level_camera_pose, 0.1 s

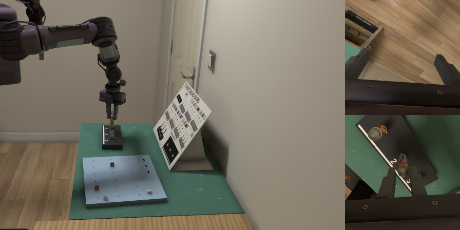R -226 646 1595, 0 100 0, 95 0 -33, 22. L -644 444 1842, 0 100 0, -61 0 79, 110. Base. Camera 764, 3 36 93, 100 -8 0
R444661649500600500595500467022 L339611711500600500439500579110 B500500500

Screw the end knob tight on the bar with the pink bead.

R444662649500600500599500514022
